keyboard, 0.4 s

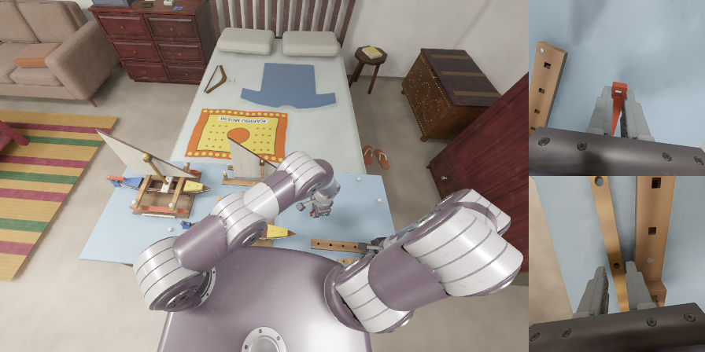R 418 872 176, 0 100 0, -5 0 100, 26. L 211 840 352, 1 100 1, -18 0 98, 16. Base. Head 5 57. Camera 915, 0 84 54, 100 0 0

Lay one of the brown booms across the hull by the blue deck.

L> a83 r29 s8 e2 x16
